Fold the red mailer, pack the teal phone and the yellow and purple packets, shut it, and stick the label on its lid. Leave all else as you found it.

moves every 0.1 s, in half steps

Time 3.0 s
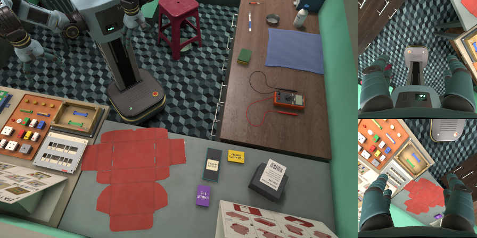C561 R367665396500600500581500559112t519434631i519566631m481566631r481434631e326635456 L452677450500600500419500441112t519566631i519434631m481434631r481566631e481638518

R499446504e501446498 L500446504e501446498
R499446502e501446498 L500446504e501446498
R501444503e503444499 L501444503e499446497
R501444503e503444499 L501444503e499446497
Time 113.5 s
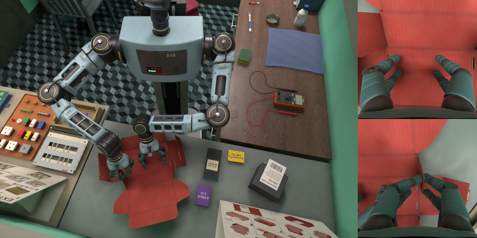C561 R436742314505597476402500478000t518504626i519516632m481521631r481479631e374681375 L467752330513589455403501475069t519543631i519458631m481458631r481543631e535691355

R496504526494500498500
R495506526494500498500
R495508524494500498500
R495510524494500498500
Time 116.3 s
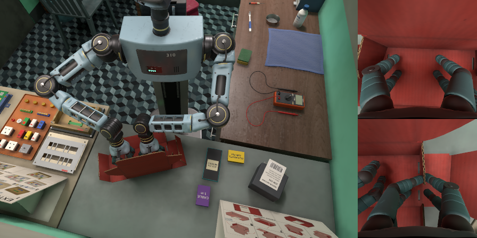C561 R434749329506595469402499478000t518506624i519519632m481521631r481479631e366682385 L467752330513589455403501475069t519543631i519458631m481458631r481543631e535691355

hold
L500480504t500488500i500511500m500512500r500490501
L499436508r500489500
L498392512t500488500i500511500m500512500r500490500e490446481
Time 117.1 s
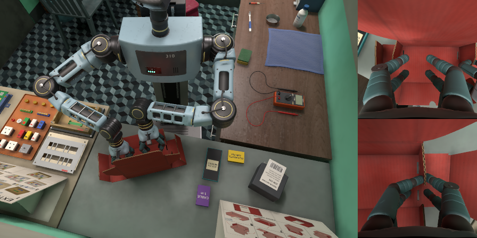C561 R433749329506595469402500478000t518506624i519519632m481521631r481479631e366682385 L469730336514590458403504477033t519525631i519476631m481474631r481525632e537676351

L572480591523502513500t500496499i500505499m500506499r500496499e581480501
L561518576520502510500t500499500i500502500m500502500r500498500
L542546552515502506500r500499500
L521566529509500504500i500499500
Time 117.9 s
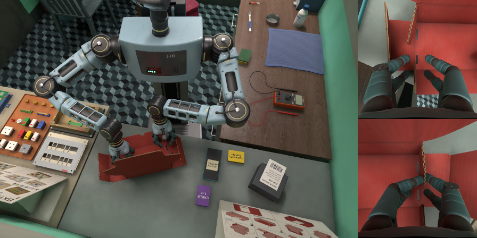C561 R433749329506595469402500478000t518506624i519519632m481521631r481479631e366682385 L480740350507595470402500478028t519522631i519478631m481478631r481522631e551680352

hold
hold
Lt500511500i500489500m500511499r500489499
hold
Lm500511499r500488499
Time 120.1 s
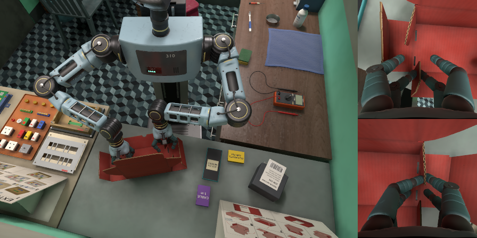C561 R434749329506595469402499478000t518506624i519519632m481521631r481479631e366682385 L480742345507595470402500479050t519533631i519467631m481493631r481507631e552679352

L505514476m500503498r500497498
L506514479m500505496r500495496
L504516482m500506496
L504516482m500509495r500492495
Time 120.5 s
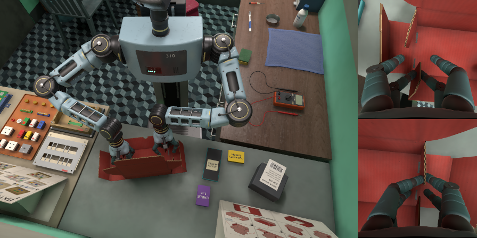C561 R433749329506595469402499479000t518506624i519519632m481521631r481479631e366682385 L481744342507595470402500479050t519533631i519467631m481492630r481508630e553680353

L505516487m500512494r500489494
L504516489m500515493r500486494
L504518491
L503518493
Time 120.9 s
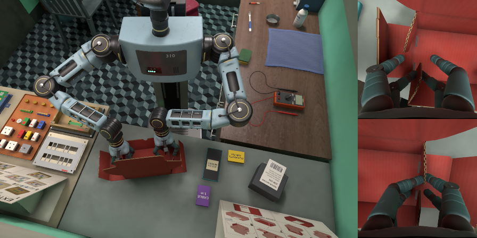C561 R433749329506595469402499479000t518506624i519519632m481521631r481479631e366682385 L481746339506595470402500479050t519533631i519467631m481493629r481508630e553680353

hold
L503510499
Lm500504500r500494499
Lm500505500r500490498
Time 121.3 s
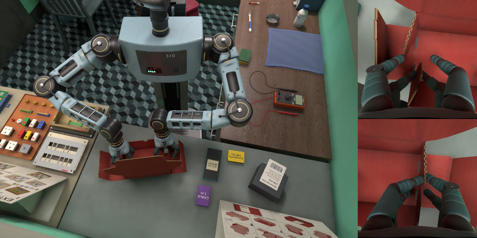C561 R433749329506595469402499479000t518506624i519519632m481521631r481479631e366682385 L482747338506595470402500479050t519533631i519467631m481492630r481508630e553681353

Lm500508500r500488497
Lm500511498r500487495
Lm500514495r500485493
Lm500515493r500486493
Li500484500m500512494r500487493
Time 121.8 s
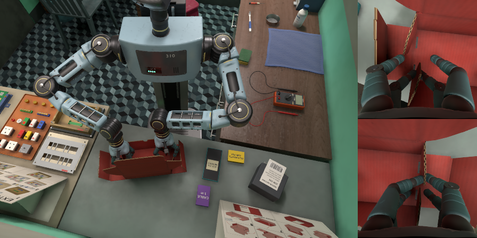C561 R433749329506595469402499479000t518506624i519519632m481521631r481479631e366682385 L482747338506595470402500479050t519533631i519467631m481492632r481506631e553681353

hold
Lr500486493
Lr500486493
Lr500486492
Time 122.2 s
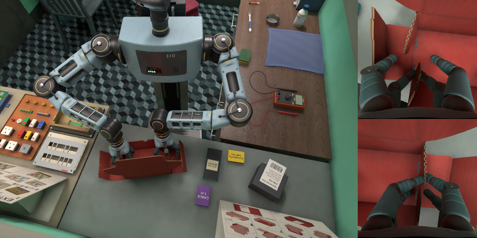C561 R433749329506595469402499479000t518506624i519519632m481521631r481479631e366682385 L482747338507595470402500479065t519533631i519452631m481491632r481506630e553681353

Lr500485492
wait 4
L501504503
L500506500
L501510498
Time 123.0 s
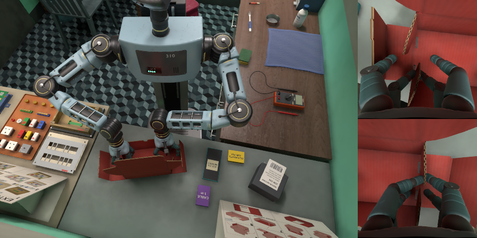C561 R433749329506595469402499479000t518506624i519519632m481521631r481479631e366682385 L482747338507595470402500479065t519533631i519452631m481491632r481506630e553681353

L501512496
L501512496
L501512496
L501512496
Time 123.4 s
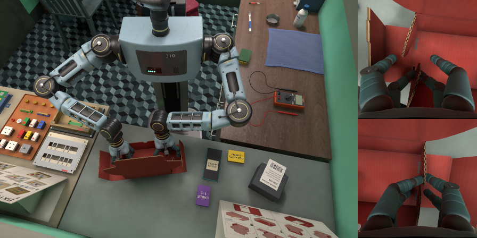C561 R433749329506595469402499479000t518506624i519519632m481521631r481479631e366682385 L482749337506595470402500479065t519533631i519452631m481491632r481505630e553682353

hold
L503508499
L502506501
hold
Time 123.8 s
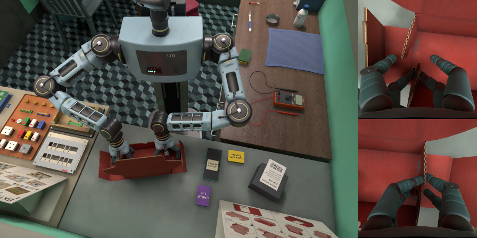C561 R433749329506595469402499479000t518506624i519519632m481521631r481479631e366682385 L482750336507595470402500479065t519533631i519452631m481491632r481505630e553682353

hold
Rt501489505m500492500r500507500
Rt502482508m500487498r500513498
Rt502477508m500487497r500513497
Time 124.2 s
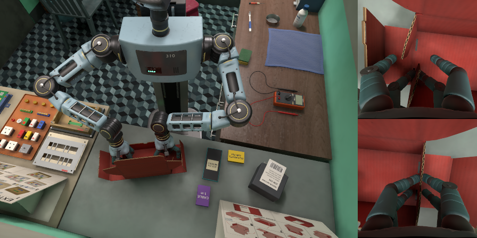C561 R433749329506595470402500479000t519495629i519510630m481515631r481484631e366682385 L482750336507595470402500479065t519533631i519452631m481491632r481505630e553682353

Rm500487496r500513496
Rt500501500m500490497r500510497
Rt500505499i500494497m500490497r500510497
Rt500504499m500487495r500513495
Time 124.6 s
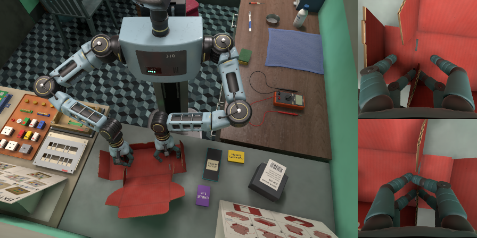C561 R433749329507595470402500478000t520486633i519496623m481507629r481492629e366682385 L482750336507595470402500479065t519533631i519452631m481490632r481505630e553682353

hold
hold
Rm500489495r500511495
Rm500486492r500515492
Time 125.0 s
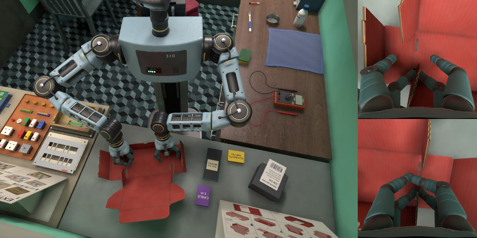C561 R433749329507595470402500478000t520485632i519496623m481507630r481493629e366682385 L482750336507595470402500479065t519533631i519452631m481490632r481505630e553682353

R503498503m500484492r500516492
hold
hold
hold
Rt499493499i500510506m500492496r500508496
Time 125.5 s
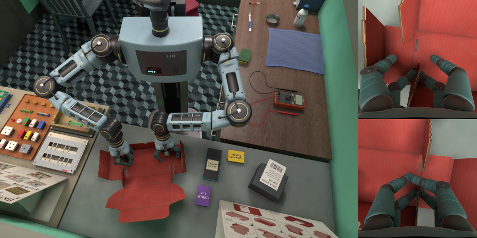C561 R434749329507595470402500478000t520485632i519496623m481507630r481493629e366682385 L482750336507595470402500479065t519533631i519452631m481490632r481505630e553682353

Rt499484499i500514506m500488493r500513493
Rt499485499i500514506m500485492r500516492
R502498501i500513503
Ri500512502m500484491
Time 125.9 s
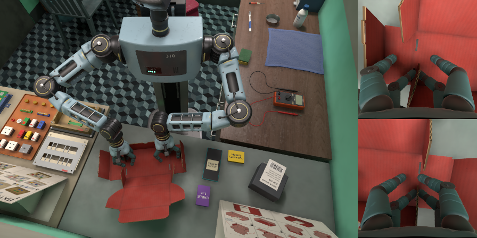C561 R434749329507595470402500478023t519470631i519510630m481507629r481493629e366682385 L482750336507595470402500479065t519533631i519452631m481490632r481505630e553682353

Ri500512502
Ri500512501
Ri500512501
hold
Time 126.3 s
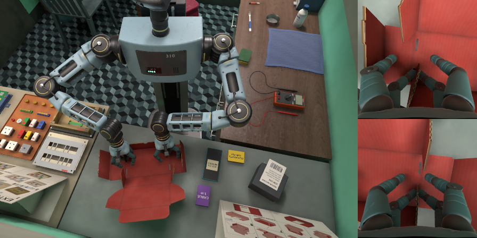C561 R434749329507595470402500478039t519469631i519524631m481507629r481493629e366682385 L482750336507595470402500479065t519533631i519452631m481490632r481505630e553682353

hold
hold
Lt500494500i500517500m500491500r500509501
Li500518500m500493499r500508500
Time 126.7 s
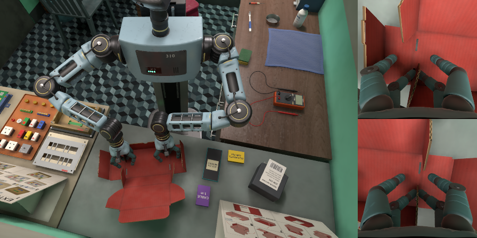C561 R434749329507595470402500478043t519469631i519528632m481507629r481493629e366682385 L482750336507595470402500479061t519532631i519455631m481489632r481505629e553682353

Li500518500m500493499r500507499
Lm500491499r500509500
Lm500489501r500512502
Lm500491501r500514502
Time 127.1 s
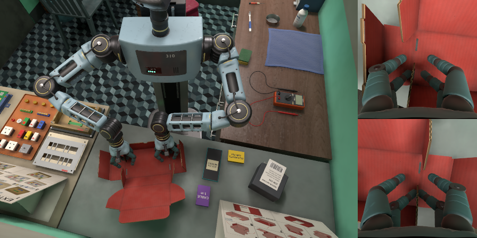C561 R434749329507595470402500478043t519469631i519529632m481507629r481493629e366682385 L482750336507595470402500479040t519527631i519471632m481480631r481515629e553682353

Lm500495500r500514501
hold
Lr500506500
hold
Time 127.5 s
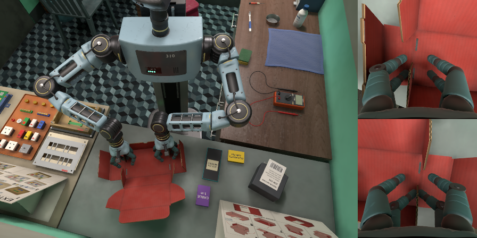C561 R434749329507595470402500478043t519469631i519529632m481507629r481493629e366682385 L482750336507595470402500479039t519527631i519472632m481474631r481530631e553682353

hold
R501502503 L507488481500504500500
R501504503 L514478463500508500500
L520470446500512500500
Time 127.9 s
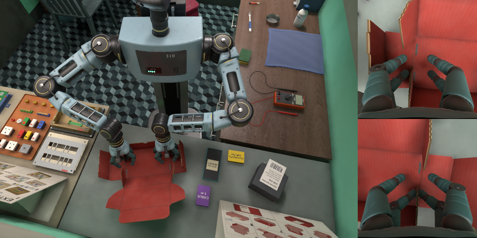C561 R434749329507595470402500478043t519469631i519529632m481507629r481493629e366682385 L483748333506595470402500481039t519527631i519472631m481474631r481531631e554681353

R502504501 L526468443500514500500
L528468442500514500500
L529468447500512500500
R501502503 L520478463
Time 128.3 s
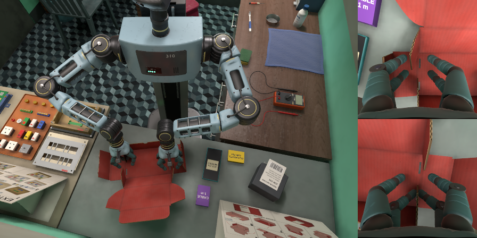C561 R434749329507595470402500478043t519469631i519529632m481507629r481493629e366682385 L487744324504595470401500488039t519527631i519472632m481474631r481531631e559677353

hold
hold
L502498501
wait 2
Lt500483500i500510501
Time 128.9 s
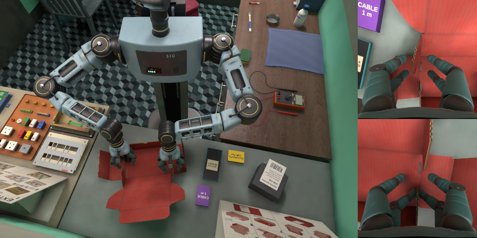C561 R434749329507595470402500478043t519469631i519529632m481507629r481493629e366682385 L488742321503595470401500490039t519527631i519472632m481474631r481531631e560676354

Lt500482499i500513499
Lt500481498i500513498
Li500514497
Li500513497
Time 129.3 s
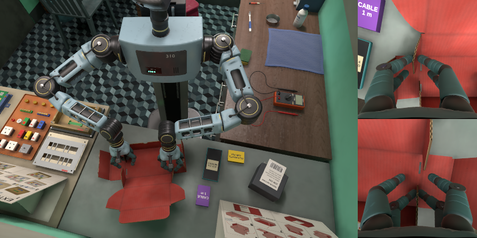C561 R434749329507595470402500478043t519469631i519529632m481507629r481493629e366682385 L488742321503595470401500490007t519507630i519485631m481474631r481531631e560676354

Lt500498499i500510498
Lt500497498i500513496
Lt500495497i500513495
Lt500492496
